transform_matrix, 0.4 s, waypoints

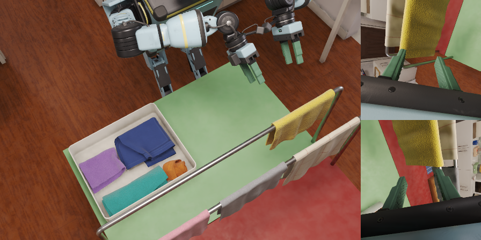R 588 -29 1264, 74 11 -67, 67 0 74, 53. L 591 122 1264, 74 -13 -66, -66 0 -75, 54. Base. Camera 1148 -583 2372, -44 21 -87, 50 86 -4
right matrix: -0.085 0.670 0.737 0.588 0.994 0.002 0.113 -0.029 0.074 0.742 -0.666 1.264; gripper: 0.053
left matrix: -0.095 -0.665 0.741 0.591 -0.992 0.000 -0.127 0.122 0.084 -0.747 -0.659 1.264; gripper: 0.054
base: 0.000 0.000 0.000

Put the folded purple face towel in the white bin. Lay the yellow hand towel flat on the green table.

right matrix: -0.056 0.768 0.637 0.693 0.996 -0.001 0.089 -0.010 0.069 0.640 -0.765 1.250
left matrix: -0.063 -0.767 0.639 0.697 -0.995 0.001 -0.096 0.142 0.073 -0.642 -0.763 1.245
